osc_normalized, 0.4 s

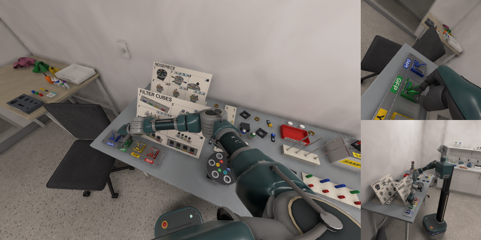R 549 183 54, 5 7 -100, 66 75 9, 0, tips 16 40 124, 17 55 125, 7 46 62, -10 43 56, -22 42 51. Base. Head -14 51. Camera 128 -20 679, 61 -15 -78, -24 -97 0

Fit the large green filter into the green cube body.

[0.000, 0.003, -0.025, 0.000, 0.000, 0.000, 1.00, 0.009, 0.000, -0.003, -0.001, 0.008, 0.006, 0.000, 0.000, 0.000, 0.000, 0.000, 0.000, 0.000, 0.000, 0.000, 0.000, 0.000, 0.000, 0.000, 0.000]
